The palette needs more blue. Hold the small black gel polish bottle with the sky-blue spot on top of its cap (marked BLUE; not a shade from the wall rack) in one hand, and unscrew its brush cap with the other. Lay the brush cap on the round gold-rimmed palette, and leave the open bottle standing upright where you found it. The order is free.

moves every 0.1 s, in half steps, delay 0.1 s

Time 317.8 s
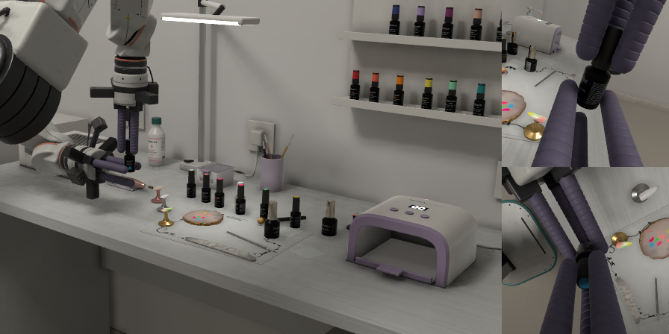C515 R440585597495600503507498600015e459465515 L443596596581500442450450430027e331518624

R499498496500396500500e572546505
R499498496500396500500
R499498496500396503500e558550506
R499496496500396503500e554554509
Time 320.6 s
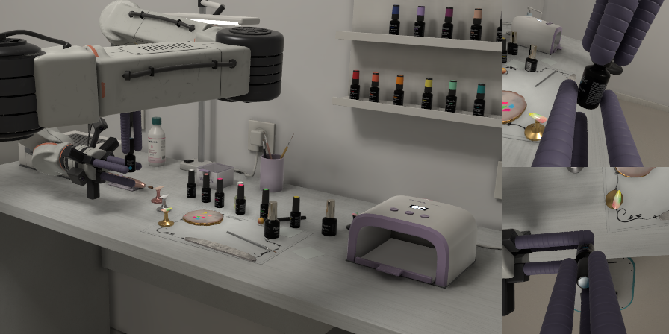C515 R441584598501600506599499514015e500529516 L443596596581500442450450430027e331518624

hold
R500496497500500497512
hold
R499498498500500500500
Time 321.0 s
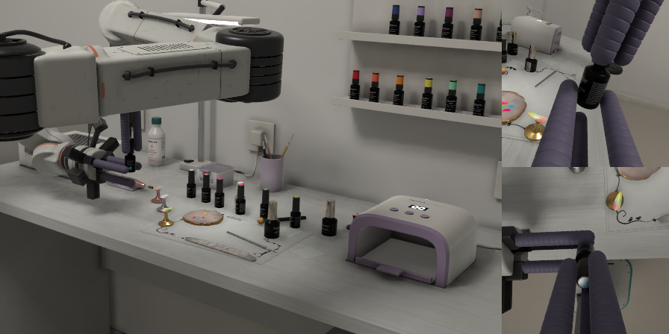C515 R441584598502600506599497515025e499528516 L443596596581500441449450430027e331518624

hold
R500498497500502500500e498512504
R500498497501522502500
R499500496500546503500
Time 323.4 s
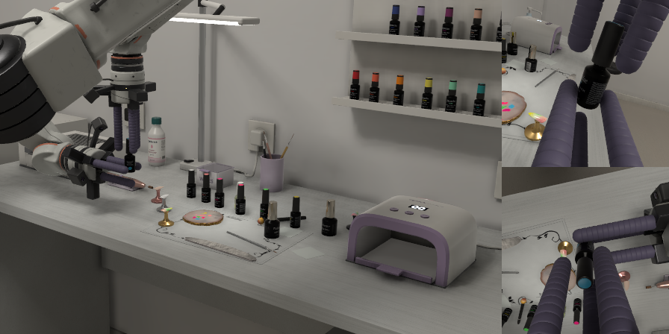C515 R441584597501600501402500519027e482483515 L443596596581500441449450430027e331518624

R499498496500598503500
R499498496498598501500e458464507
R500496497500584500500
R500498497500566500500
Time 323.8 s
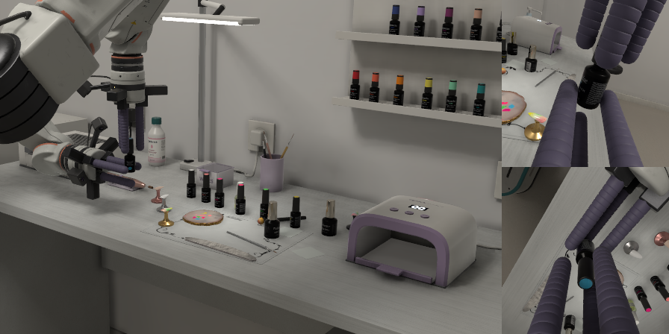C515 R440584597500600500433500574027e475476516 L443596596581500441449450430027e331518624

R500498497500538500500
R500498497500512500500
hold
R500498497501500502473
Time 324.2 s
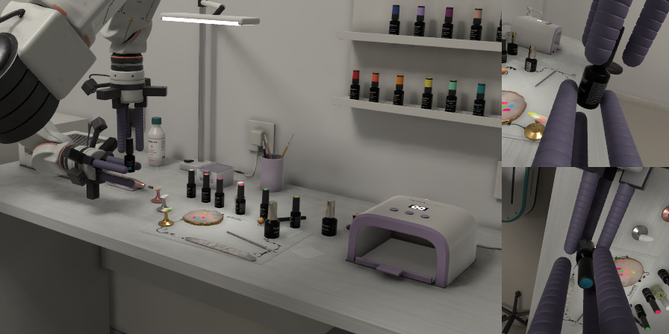C515 R440584597501600500453500588027e469472516 L443596596581500441449450430027e331518624

hold
hold
hold
R500498497500496500500
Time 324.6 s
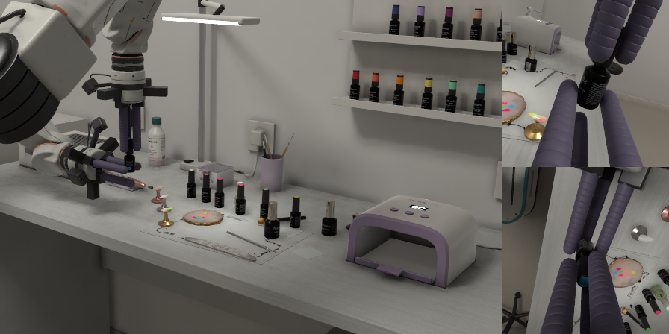C515 R440584597500600501453499588015e470472516 L443596596581500441449450430027e331518624

R500498497500476500500e518520504
R500498497500452500500
R500500497500428500500e540538502
R500498497500410500500
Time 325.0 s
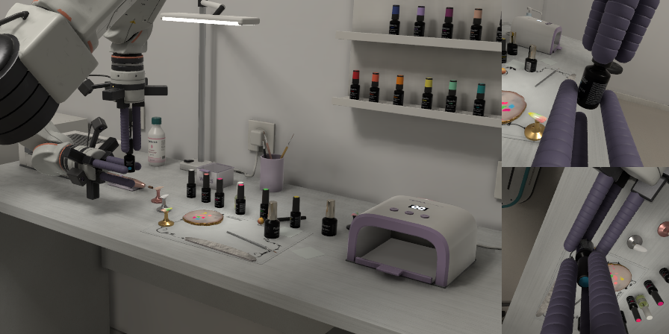C515 R440584598500600501426500567015e475477516 L443596596581500441449450430027e331518624

R500498497500404500500e546550505
R499498496500402500500
R499498496500402500500e541554504
R500498497499406498500
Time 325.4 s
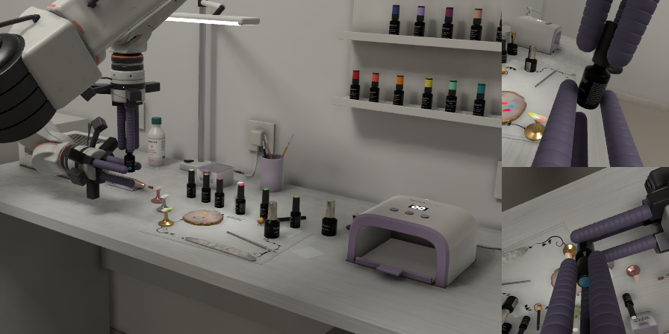C515 R440584597500600501400500498015e485486515 L443596596581500441449451430027e331518624

R500498497498408501500e529552505
R499498498498406501500
R500498497500406500500e526552505
R499498496500406500500
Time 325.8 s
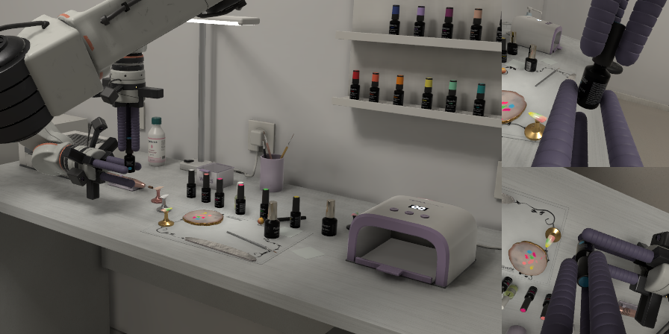C515 R440584598500600500426501433015e491497516 L443596596581500441449450430027e331518624

R499500496500406500500e521550504
R499498498500406500500
R499498498500408500500e515550506
R499498498500410500500
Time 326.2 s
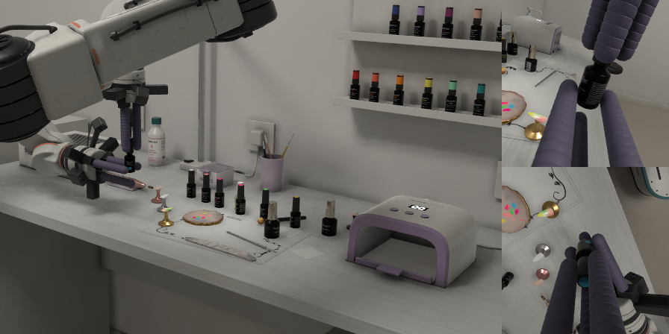C515 R441584597500600501480501402015e494504516 L443596596581500441449450430027e331518624

R499498496500410500500e510548507
R500498497499410498500
R500500497500410500500e506548508
R500498497500410500500
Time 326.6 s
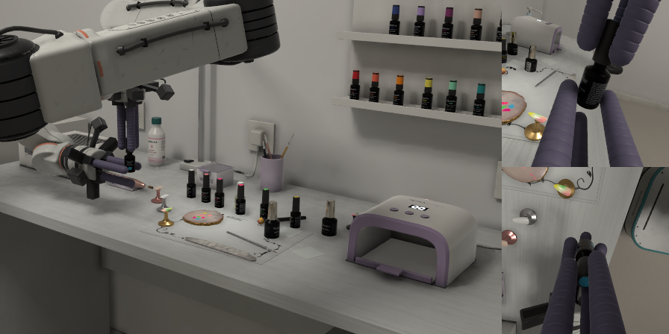C515 R440584597500600500555500416015e497516517 L443596596581500441449450430027e331518624

R500498497500412500500e505544504
R498498497500422500500
R499498498499438498500e499536508
R499494498500464500500
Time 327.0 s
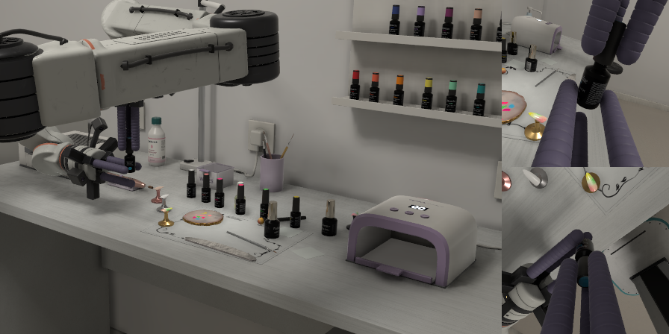C515 R440584597500600501590500457015e498522517 L443596596581500441449450430027e331518624

R500494497500488500500
R500494497
R500494497
R500496497
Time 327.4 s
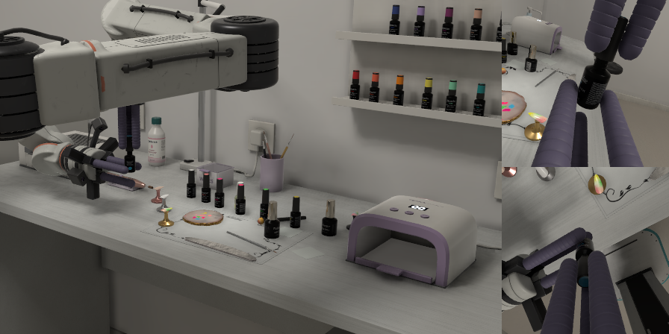C515 R440583597500600500594500466015e498524518 L443596596581500441449450430027e331518624

hold
hold
R499488498
R498478497
R499464496
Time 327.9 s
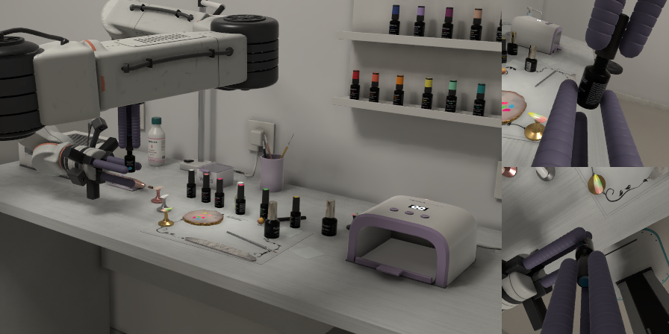C515 R440581598500600500594500466015e498522518 L443596596581500441449450430027e331518624

R500454497
R506452501504500502500
R511462504508500501500
R520486510516502501500e519520478
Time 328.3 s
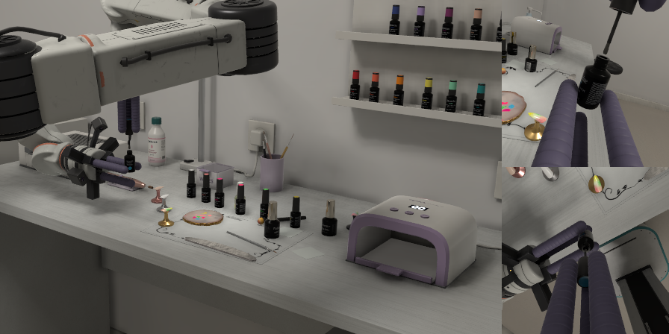C515 R441572598500600502594501466015e498517516 L443596596581500441449450430027e331518624

R528512517524502502500e528552471
R535540519532502503500
R541554524537504502500
R542560526538504504500
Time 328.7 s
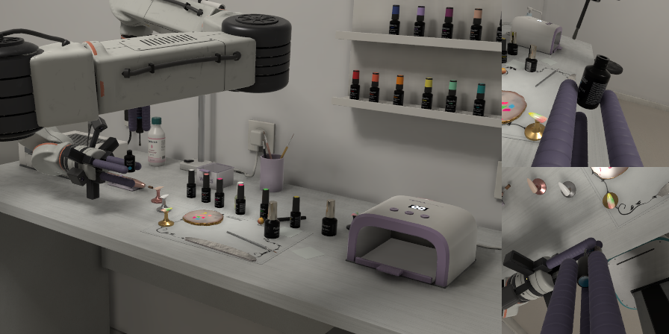C515 R446575601499598518594508465015e503526510 L443596596581500441449450430027e331518624

R542560526541504504500e529598432
R542562526541504504500e520600431
R542560526541504504500
R542558526541502504500
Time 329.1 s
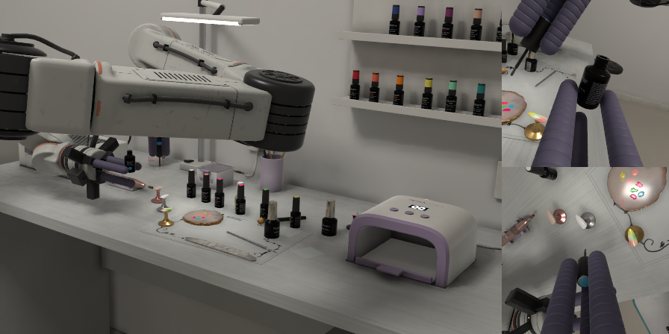C515 R457591609497587548592522467015e510549493 L443596596581500441449450430027e331518624

R541558524541502504500
R542556518539502505500e497574427
R544552512540502507500e493570422
R546542498542504506500e491558416
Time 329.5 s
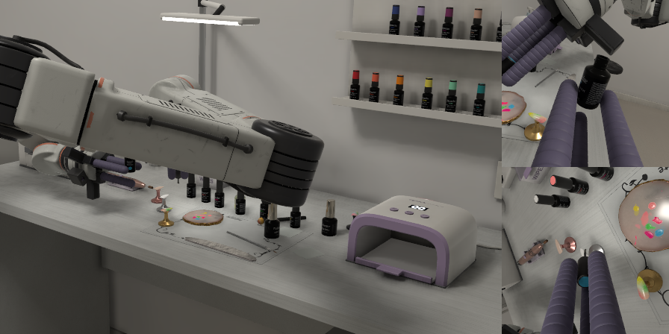C515 R466603614495570571590534473015e510564477 L443596596581500441449450430027e331518624

R545534483539504505500e490548415
R538526474534502504500
R531522471528500504500
R520524480520500503500
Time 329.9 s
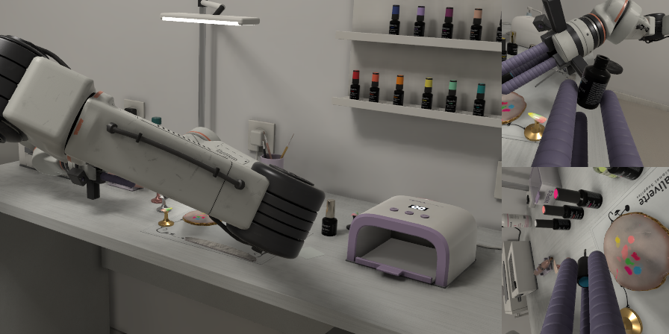C515 R476611610494549587588543482015e509572459 L443596595581500441449450430027e331518624

R511526489511500501500
R504524499506500501500
R501520504
R498516504
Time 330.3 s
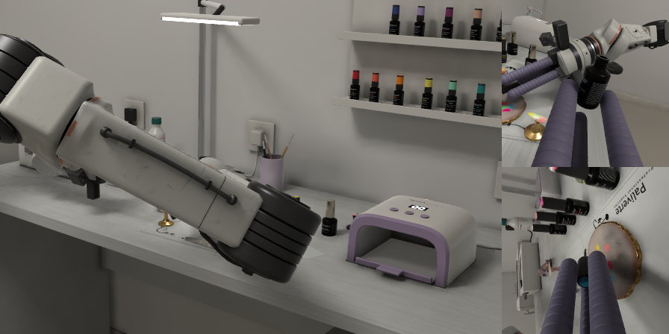C515 R479616609493542590588546485015e507575457 L443596596581500441449450430027e331518624

R498510501
hold
hold
hold
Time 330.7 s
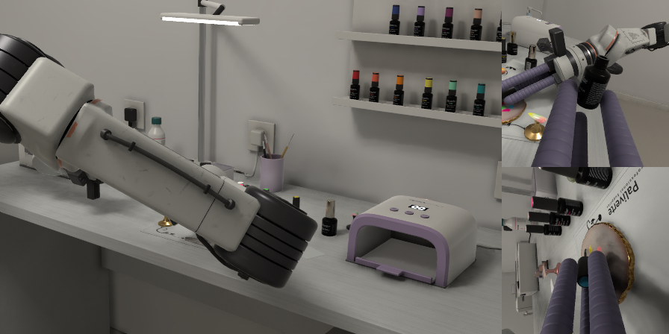C515 R479618609493542590588546485015e506576457 L443596596581500441449450430027e331518624

hold
hold
R497498500
R496498501
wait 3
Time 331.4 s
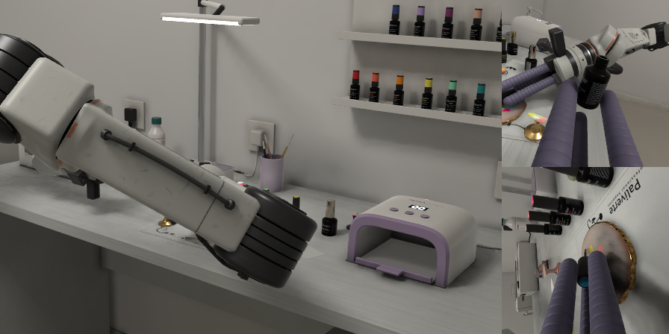C515 R478618609493542590588546485015e506577457 L443596596581500441449450430027e331518624

R499498498500500500510
R499498498500500500505
hold
hold
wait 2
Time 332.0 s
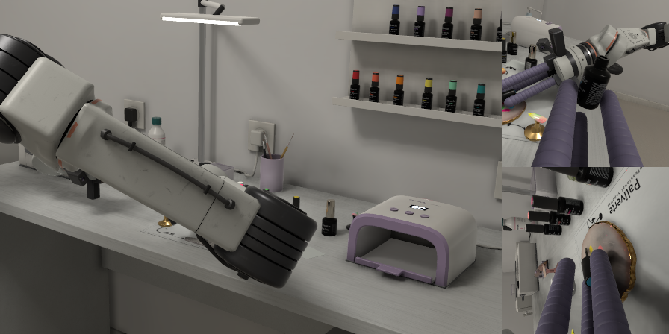C515 R478618609493542590588546485020e506576458 L443596596581500441449450430027e331518624

R499498498500500500508
hold
hold
hold
R499494498
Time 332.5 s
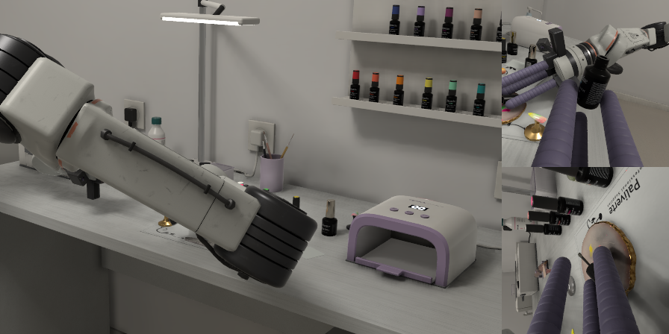C515 R478618609493542590588546485028e506576457 L443596596581500441449450430027e331518624

R499486496
R498478494500502500500
R494470492497502502500
R490464493493504508500e508484507
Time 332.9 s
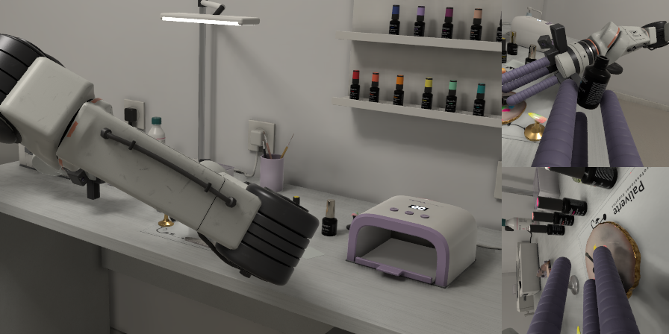C515 R478615609494543590587546484028e507574457 L443596596581500441449450430027e331518624

R484462495487506513500e509482516
R474466495482508516503
R469470496477512520500
R469474496473514521503
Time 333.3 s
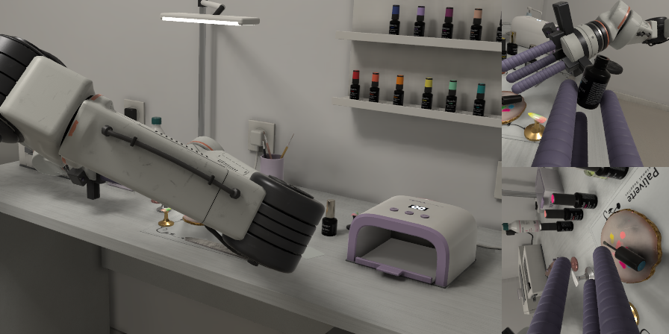C515 R474608608494552585581553474031e509570461 L443596596581500441449450430027e331518624

R466474496473514521500
R465474497473516521500
R466474496473518521500e500488556
R466474496473518518500e498488560
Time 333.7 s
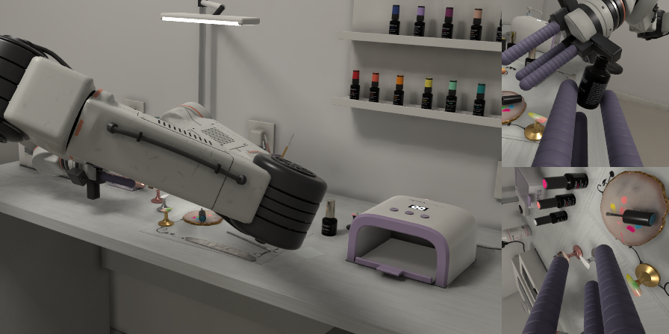C515 R467602607494567574568558454032e510567471 L443596596581500441449450430027e331518624

R468474497473518518500
R468474497473520518504
R468474494474522515500
R468472494473522513505e491470567
